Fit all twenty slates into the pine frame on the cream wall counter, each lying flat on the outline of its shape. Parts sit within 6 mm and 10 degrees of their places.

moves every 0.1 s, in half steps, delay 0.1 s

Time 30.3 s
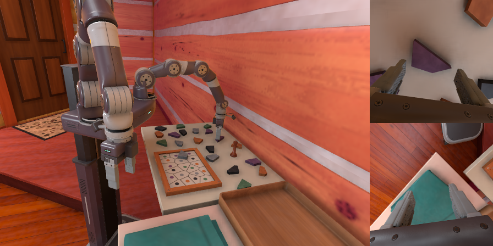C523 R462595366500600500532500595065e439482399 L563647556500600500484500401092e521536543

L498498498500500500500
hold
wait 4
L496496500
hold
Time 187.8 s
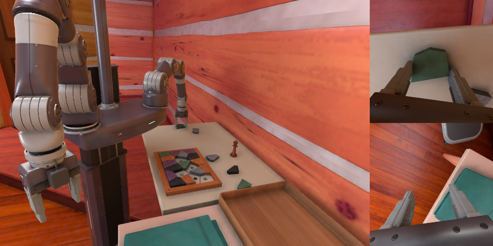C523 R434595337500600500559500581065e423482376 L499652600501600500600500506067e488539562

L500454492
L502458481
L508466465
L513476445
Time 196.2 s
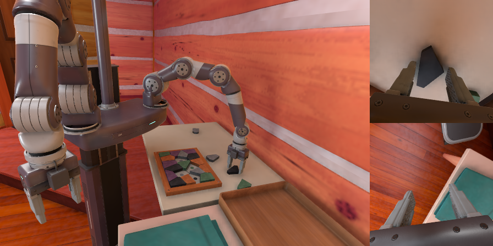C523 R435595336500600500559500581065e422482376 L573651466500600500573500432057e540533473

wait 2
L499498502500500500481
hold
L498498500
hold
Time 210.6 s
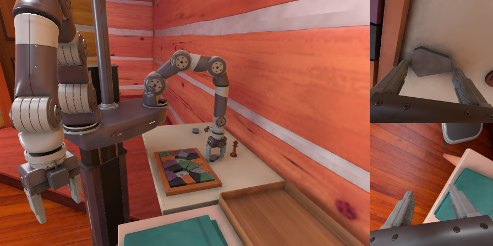C523 R435595336500600500559500581065e422482376 L550651492500600500589500545074e537526491

hold
hold
L498494500500500500492
L498476500
L498458500
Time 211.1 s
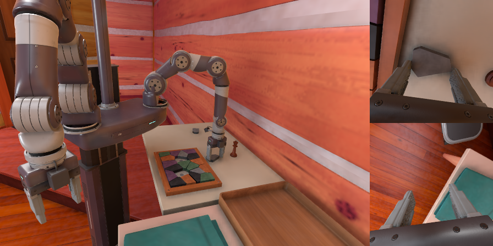C523 R435595336500600500559500581065e422482376 L550650492500600500589500545074e536524491

L489456498500502500500
L478460495500506500500
L460470487500512500500
L441480479500516500500
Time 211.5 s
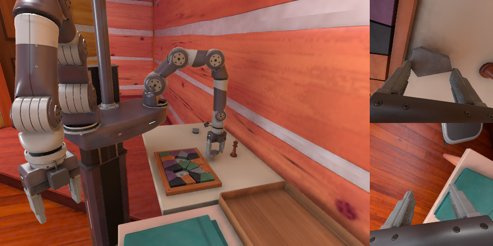C523 R435595336500600500559500581065e422482376 L548642491500600500590500543074e533517491

Re500502500 L421490472500522500500e490484476
L406496468500526502500
L399498467500526502500
L401498467498526500500
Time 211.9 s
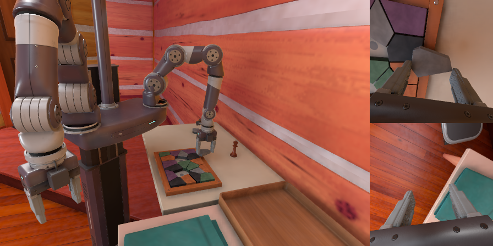C523 R435595336500600500559500581065e422482376 L532640485501600501596499528074e530513485

L408498467498526500500
L415500471499524502500
L431506478499518502500
L449510484498514500500
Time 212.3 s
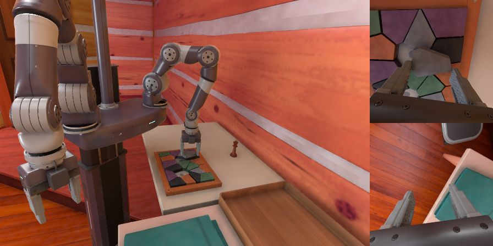C523 R435595336500600500559500581065e422482376 L510640477500600501600500507074e525516472

L469510491498508500500
L483508496498504500500
hold
hold
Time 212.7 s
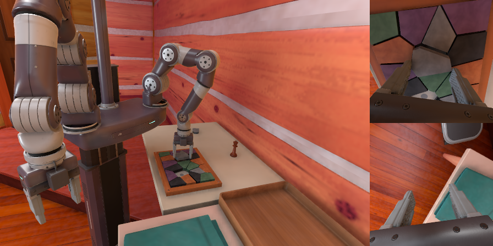C523 R435595336500600500559500581065e422482376 L504642475500600500600500502074e525519468

hold
L499502502
L500508502
L500512502
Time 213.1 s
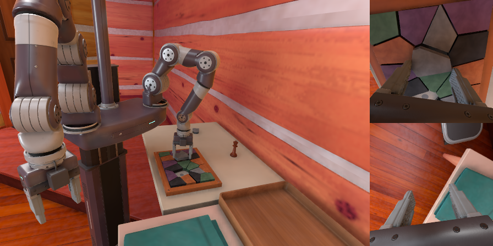C523 R435595336500600500559500581065e422482376 L504643475500600499600500501074e525520468

L499516502
L498514500
L498510500
hold
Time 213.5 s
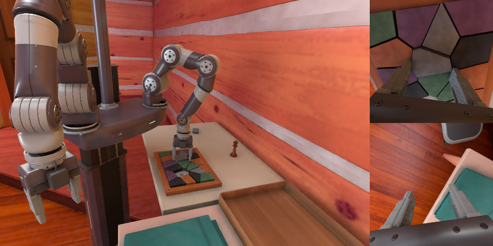C523 R435595336500600500559500581065e422482376 L504646475500600500600500501074e526524468

hold
hold
L500498502500498500510
L500498502500498500504
L499494502
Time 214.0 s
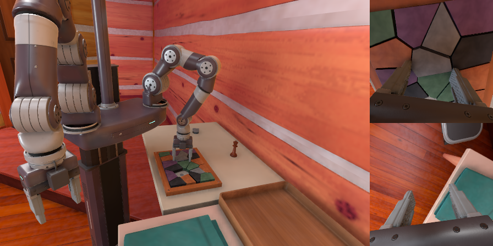C523 R435595336500600500559500581065e422482376 L504647475500600500600500502084e526525468

L498486500
L503480503
L509482510
L516490523500502500481
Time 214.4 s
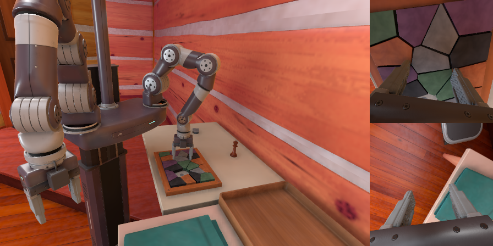C523 R435595336500600500559500581065e422482376 L505644476500600499600500502078e526521470

L529496536
L541498550
L547500565
L549500574
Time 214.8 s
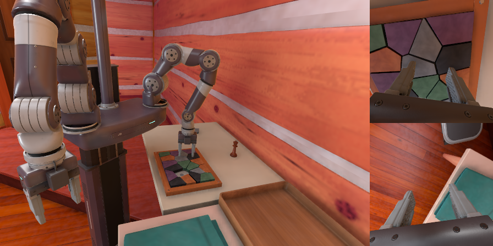C523 R435595336500600500559500581065e422482376 L512643485500600499600500501059e529518487

L546498577
L544498578502500500500
L538500579
L533500583
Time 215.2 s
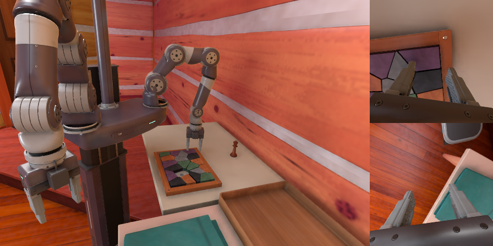C523 R435595336500600500559500581065e422482376 L522643502500600499600500501059e528517506

L531498583
L527498586502502500500
Re500502500 L521500587e489502563
L518500588e483504558
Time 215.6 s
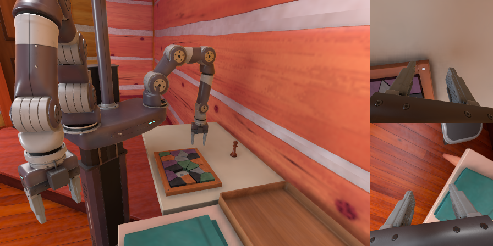C523 R435595336500600500559500581065e422482376 L528643518500600499600500500059e525516517

Re501498498 L517500593e466508547
L511498596e461510544
L505496596
L499498597
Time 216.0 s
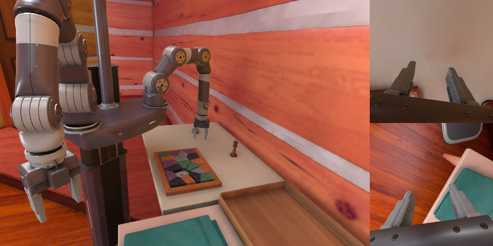C523 R435595336500600500559500581065e422482376 L531643538500600499600500500059e519518529

L496498602
L492500603502502501500
L488500604
L485504598
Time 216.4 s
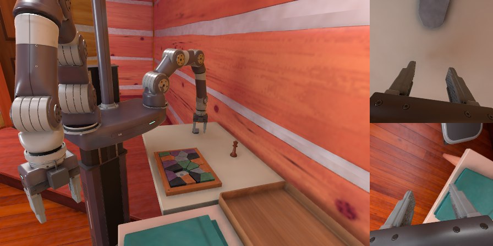C523 R435595337500600500559500581065e422483376 L531643561500600499600500500059e513522541

L484510586
L485514565
L490516544
L496512524
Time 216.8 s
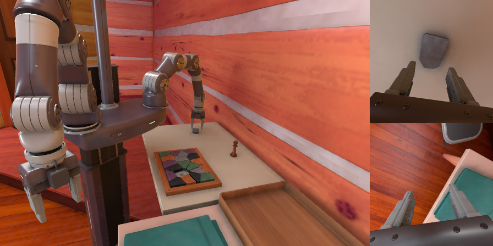C523 R435595337500600500559500581065e422483376 L527646581500600499600500499059e507531551

L498504509
hold
hold
hold
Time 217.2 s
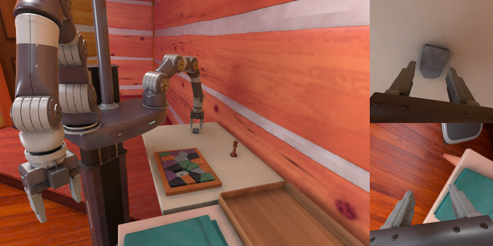C523 R435595337500600500559500581065e422483376 L527647583500600500600500499059e507532551

hold
L500498498
hold
L499498496
hold
L500498498
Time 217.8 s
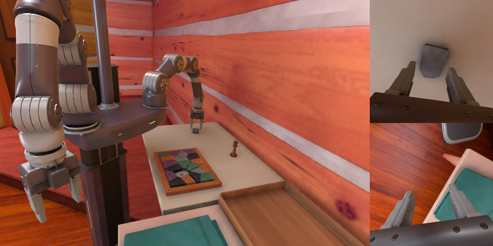C523 R435595337500600500559500581065e422483376 L527647583500600500600500499059e507531551

hold
L500504500
L500514500
L498518499
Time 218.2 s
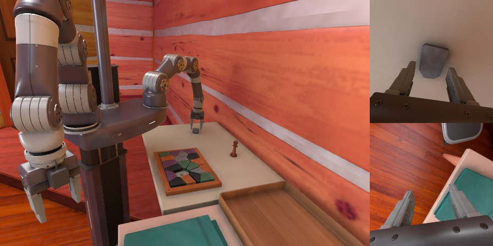C523 R435595337500600500559500581065e422483376 L527648583500600500600500499059e507532551

L498518499
L500510498
L500504498
hold
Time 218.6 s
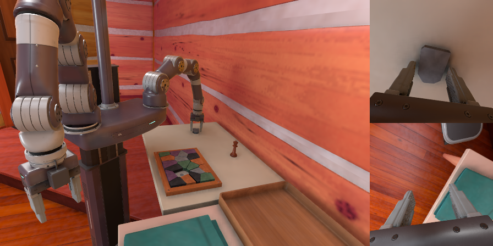C523 R435595337500600500559500581065e422483376 L527651583500600500600500499059e508535552

hold
hold
L498496499500500500481
hold
hold
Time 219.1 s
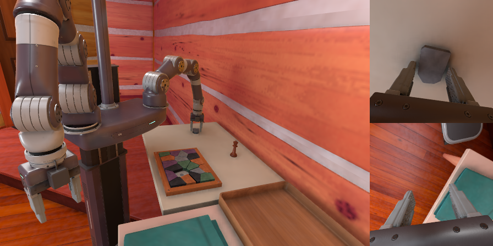C523 R435595337500600500559500581065e422483376 L527651583500600500600500499048e507535552

hold
L500486498500500500492
L500466498
L499454496500498500500
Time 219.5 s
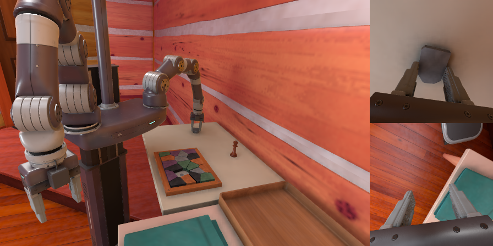C523 R435595337500600500559500581065e422483376 L527649583500600500600500499047e507535552

L498456490500494498500
L499466478500488500500
L500476465500480500500
L500484451500470500500
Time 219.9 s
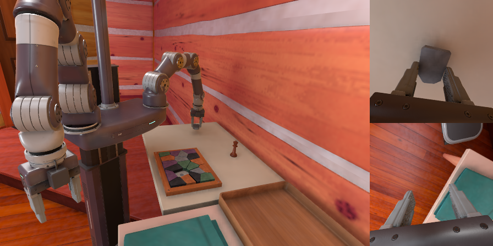C523 R435595337500600500559500581065e422483376 L527641578500600500600500509047e507524548

L499492436500462500500
L497496429500458500500
L496498425498456500500
L494498423498456500500
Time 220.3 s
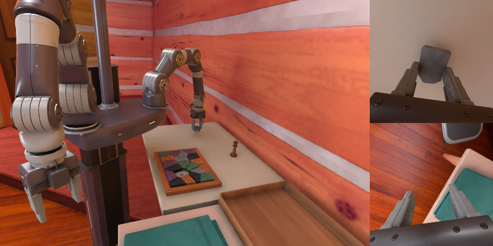C523 R435595337500600500559500581065e422483376 L527640565500600501593500536047e509520543

L493498421500458500500
L493498421500458500500
L491498420498456499500
L490498416498456499500
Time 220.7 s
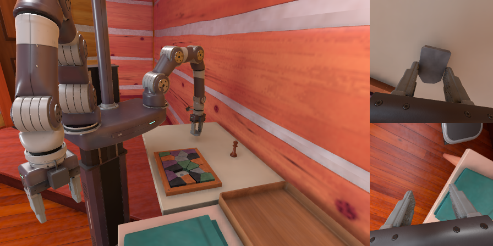C523 R435595337500600500559500581065e422483376 L526640548500600501576499564047e512516535

L488498417498456500500
Re500502500 L487498415498456500500e532492461
Re501496494 L487498413500456500500
L487498413498456500500
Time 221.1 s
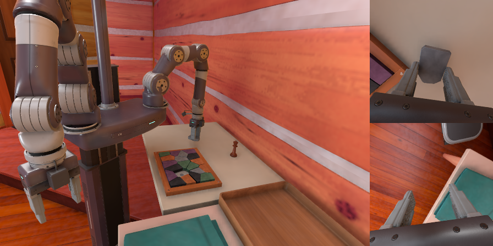C523 R435595337500600500559500581065e422482376 L523640526500600501546499589047e519514523

L486498411498456500500
L482498408498458500500
L481498406498458499500
L481498406498456499500
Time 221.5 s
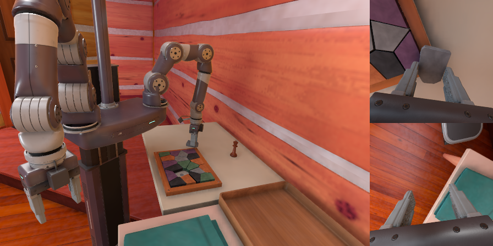C523 R435595336500600500559500581065e423482376 L520640509500600501519499598047e522513512

L478500402498456500500
L478500400498456500500
L477498399498456500500
L477498399498458499500
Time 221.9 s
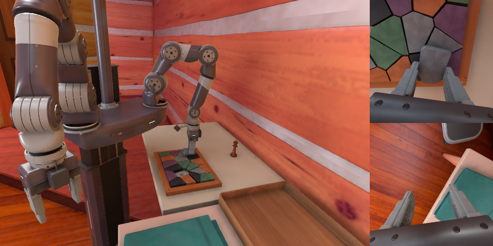C523 R435595336500600500559500581065e423482376 L515640487500600501485499599047e526514489

L473498398498458499500
L473498399496458501500
L477500405496460501500
L478502419498466500500
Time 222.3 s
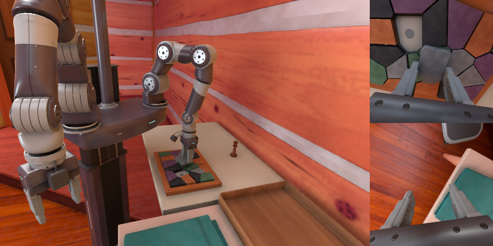C523 R435595336500600500559500581065e423482376 L509640462500600501451499587047e516514456

L482508436498474500500
L489510455496482501500
L496510474496490501500
L498506490498496500500
